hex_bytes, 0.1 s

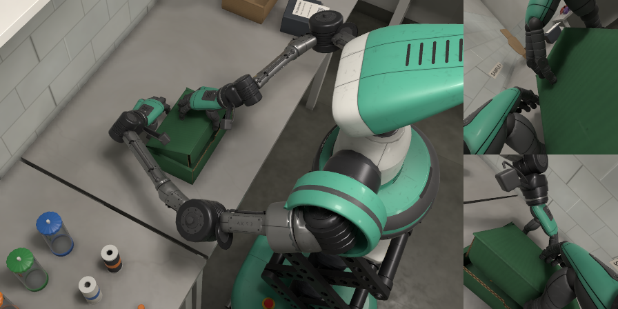R -16 1211 837, -9 99 5, -94 -10 32, 81, tips 15 -1 124, 21 94 126, 4 94 125, -12 95 122, -28 96 107. L -133 1264 858, 8 98 20, -37 21 -90, 79, tips 14 0 124, 21 -94 126, 4 -94 125, -12 -94 122, -27 -95 107. Base. Camera 1321, 5 85 52, 100 -6 0

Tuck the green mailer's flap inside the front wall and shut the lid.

8087F581F7E67FE7FC50480080080080080080080080E8008008008008008008008008008008008008002AD800800800800800800800800800800800800800800800800800800
